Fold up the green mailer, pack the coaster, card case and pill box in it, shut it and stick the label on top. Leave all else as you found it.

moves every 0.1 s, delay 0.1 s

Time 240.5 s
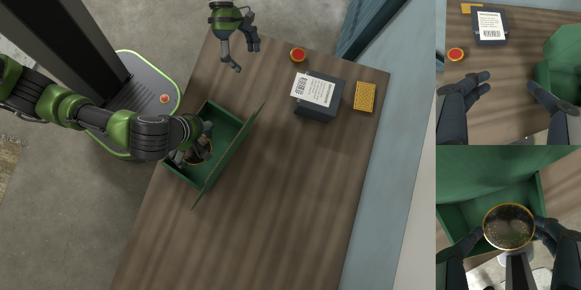C577 R485702300509599489429498430082t500450645i512549647m488549647e391669325 L518694360546577455444486418061t500540645i512461647m488462647e422674426

R507548508505499504500
R502550502505500504500
R500546500505500504500
R499536500
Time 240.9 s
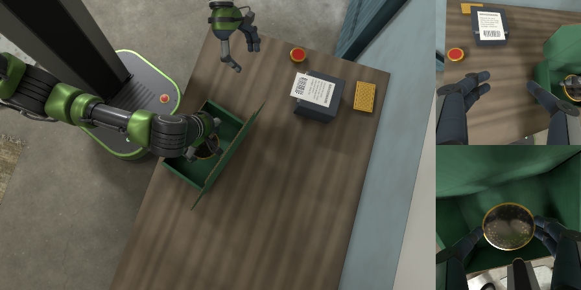C577 R489716305505600493430498429082t500450645i512549647m488549647e393668325 L518694360546577455444486418061t500540645i512461647m488462647e422674426

R499525500
R499514500
hold
hold
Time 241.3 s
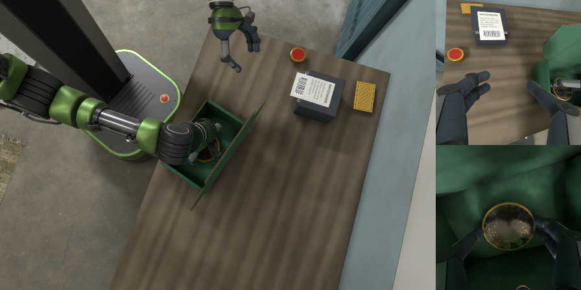C577 R489727305502600496430498428082t500450645i512549647m488549647e395668325 L518694360546577455444486418061t500540645i512461647m488462647e422674426

hold
hold
hold
Rt500509500i500493500m500492500 L510500519501496503500t500504500i500496500m500496500
Rt500503500i500498500m500497500 L520501539502491505500t500513500i500488500m500487500
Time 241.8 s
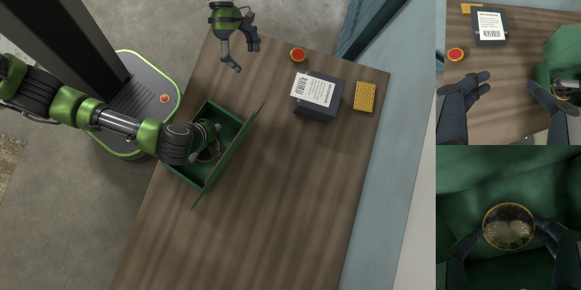C577 R489727305502600496430499428083t500450645i512549647m488549647e395668325 L518694360546577455445486418061t500540645i512461647m488462647e422674426

R499498501t500499500i500501500m500501500 L529502555503487508500t500520500i500480500m500479500
R499494501t500498500i500502500m500502500 L532502561504486508500t500525500i500475500m500477500
R499479501498500498500t500497500i500503500m500504500 L533502562504486509500t500522500i500479500m500475499
R499463500497500496500t500496500i500504500m500504500 L533502563504486509500i500486500
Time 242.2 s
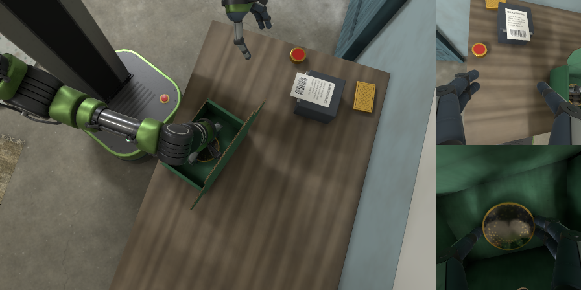C577 R489726305502600496430498428086t500448645i512551647m488551647e395668325 L527695376545581463457484411106t500562646i512439648m488440647e426674423

R499449500495500495500t500492500i500508500m500508500 L532502563504485509500t500509499i500491499
R497443499495500495500m500506500 L532502563504485509500m500497500
R492446495495500495500 L533502563504485509500
R484453488496500495500 L533502563504486509500
